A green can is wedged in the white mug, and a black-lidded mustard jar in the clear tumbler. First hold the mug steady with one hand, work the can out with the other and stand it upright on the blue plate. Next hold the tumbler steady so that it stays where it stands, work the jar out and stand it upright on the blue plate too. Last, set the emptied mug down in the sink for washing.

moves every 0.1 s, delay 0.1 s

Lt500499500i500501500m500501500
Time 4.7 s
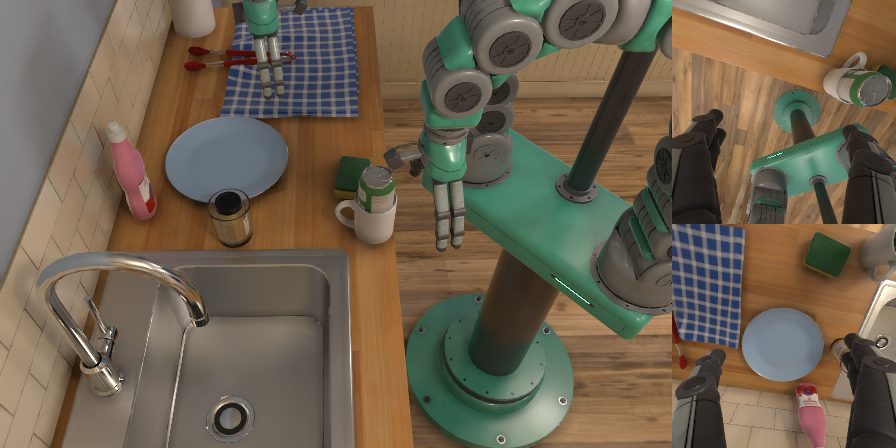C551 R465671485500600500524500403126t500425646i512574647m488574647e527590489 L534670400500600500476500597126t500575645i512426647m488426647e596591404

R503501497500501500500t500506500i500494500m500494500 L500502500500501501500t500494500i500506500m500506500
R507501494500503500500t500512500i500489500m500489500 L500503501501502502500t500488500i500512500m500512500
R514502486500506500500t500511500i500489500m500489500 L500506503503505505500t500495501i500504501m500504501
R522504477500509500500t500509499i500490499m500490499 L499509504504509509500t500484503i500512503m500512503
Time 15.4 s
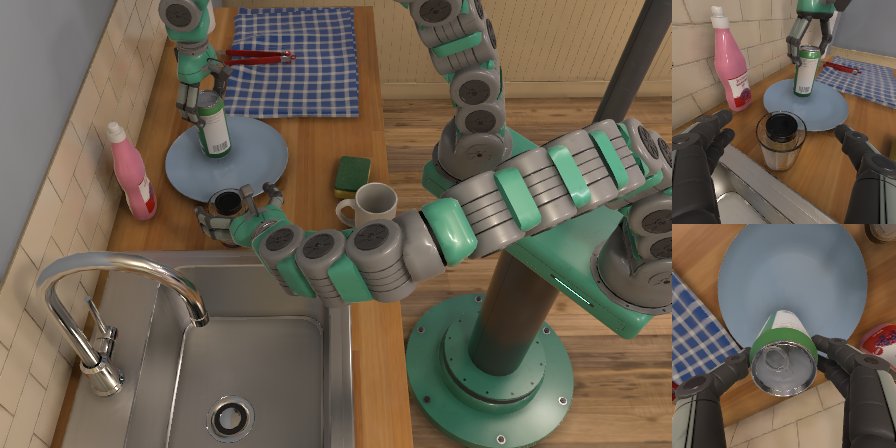C551 R432700489500600500452500412058t500461646i512536647m488535647e492611488 L453699424452538579585500552112t500565645i512436647m488436647e545649375

Rt500466500i500535500m500536500
Rt500471497i500529497m500533497
Rt500484496i500518496m500521496
R500500500t500492497
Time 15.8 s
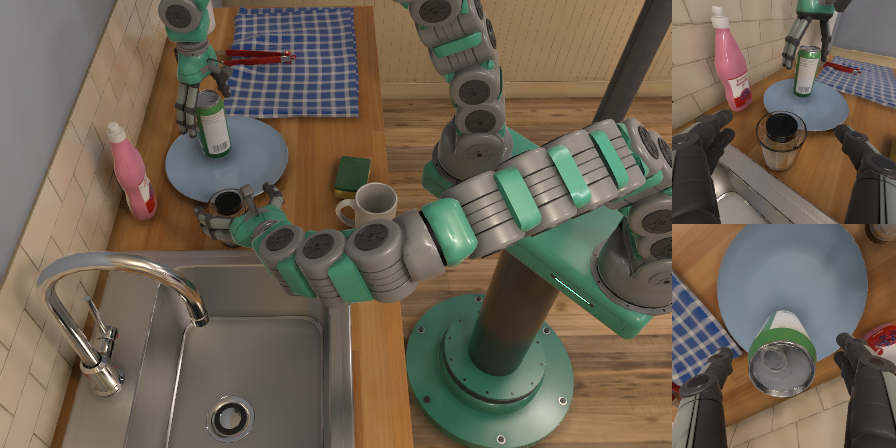C551 R432700489500600500452500412121t500430648i512568648m488569648e492611488 L453699424452538579585500552112t500565645i512436647m488436647e545649375

Rm500503499
Rt500496499
R501499499t500505500i500495500m500495500 L500502500t500495500i500505500m500504500
R504495498t500512500i500489500m500490500 L499506502
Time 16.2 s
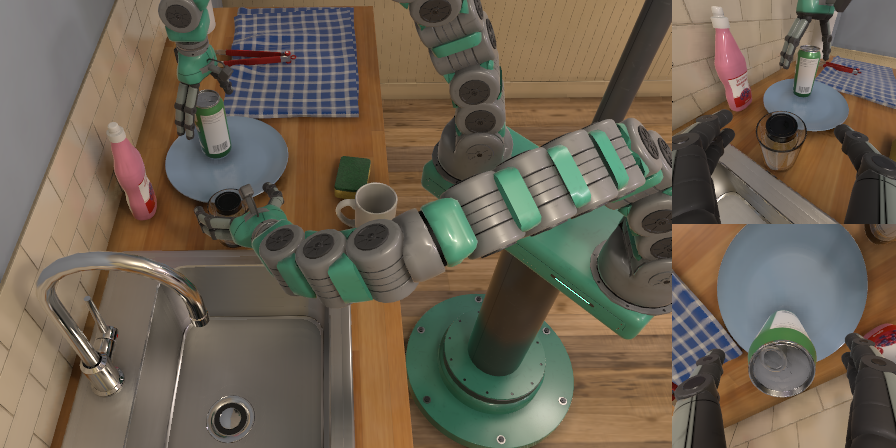C551 R432700489500600500452500412126t500424646i512574647m488573647e492611488 L453699424452538579585500552112t500565645i512436647m488436647e545649375

R508490495i500489500m500489500 L497513504t500495500i500505500m500504500
R514483491t500509499i500490499m500490499 L495522507i500505500m500504500
R517479484t500507499i500490499m500490499 L493529510500500501500t500498500i500505500m500504500
R518479475t500506500i500490500m500490500 L492533512t500498500i500505500m500504500
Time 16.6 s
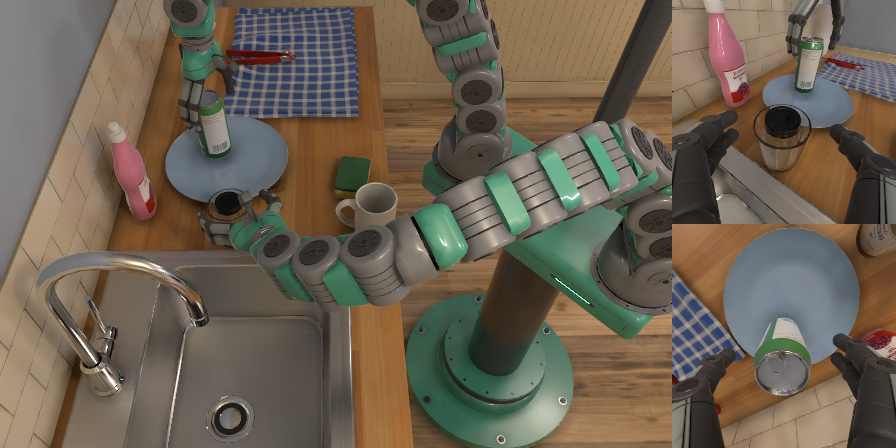C551 R436695486500600500452500412104t500438646i512560647m488559647e496608486 L452706426452538579586500552100t500559645i512443647m488441647e543652376

R515484465499501500500t500506500i500489500m500489500 L492533511t500497500i500505500m500504500
R512491455t500507500i500488499m500488499 L493528509t500497500i500505500m500504500
R509496448499500500500t500508500i500489495m500489495e509502468 L495520507t500497500i500505500m500504500
R507499444t500508500i500488489m500488489 L497511505t500497500i500505500m500504500
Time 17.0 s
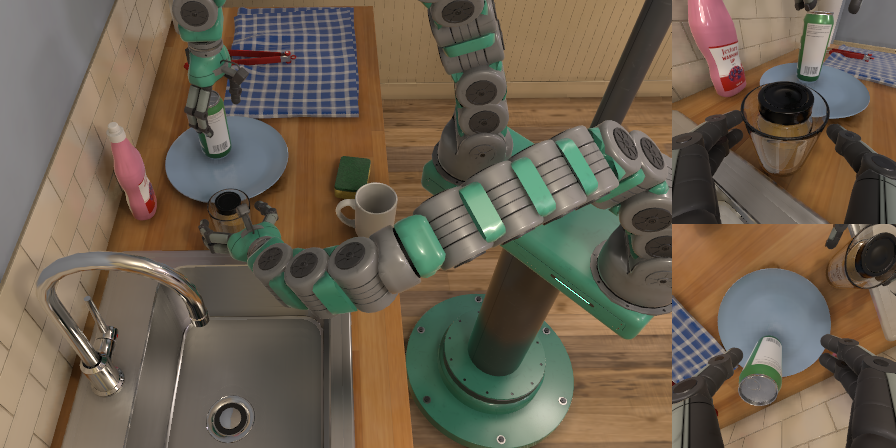C551 R442689470499600499452499413082t500446646i512546646m488546646e503604478 L448718430452538579586500552092t500556645i512449646m488446647e538662380

R506500444498500500500t500508499i500494493m500494493 L499506503t500496500i500505500m500504500
R506502445t500508495i500496493m500496493 Lt500496500i500505500m500504500
R506506450498500501500t500509492i500498496m500498496 Lt500496500i500505500m500505500
R507512456t500507493 Lt500496500i500505500m500505500
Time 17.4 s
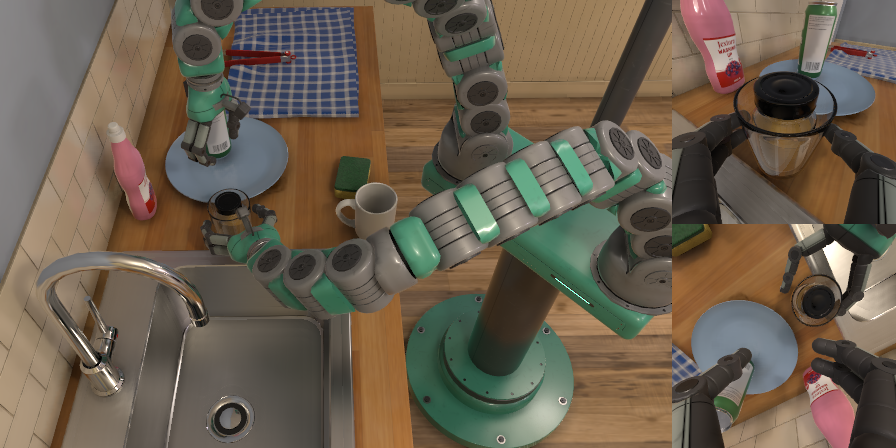C551 R444690447499600498452498412062t500457643i512536636m488536636e505606464 L448720432452538579586500552082t500552645i512454646m488451647e537664381

R507516465t500505494 Lt500496500i500505500m500505500
R505516475t500503494 Lt500496500i500500501m500505500
R503514485t500503501i500497499m500497499 Lt500496500i500499500m500505500
R502509492t500498502i500500499m500500499 Lt500496500m500505500
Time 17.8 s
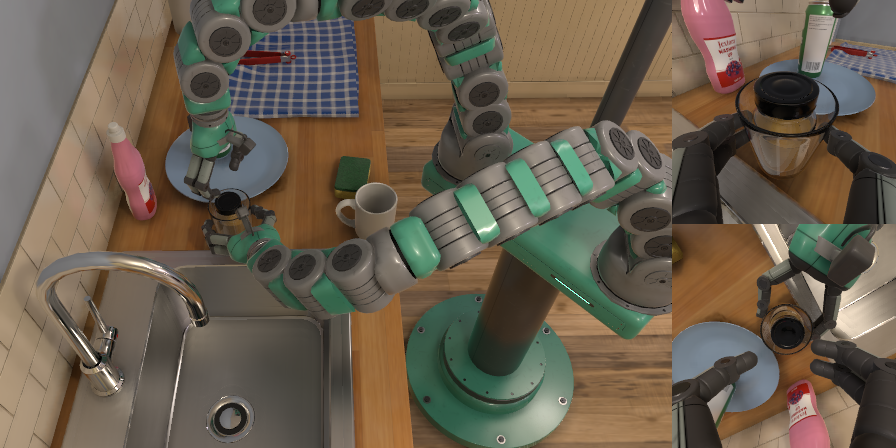C551 R447696434499600498452497412053t500464634i512535634m488534634e506610455 L448720432452538579585500552074t500547645i512456647m488457647e537664381

R501505497t500500499i500499500 Lt500496500m500505500
Ri500501500m500501500 Li500504500m500503500
Rt500501497 Lt500483498i500514498m500513498
Lt500470494i500524496m500523496
Lt500465492i500526496m500527495
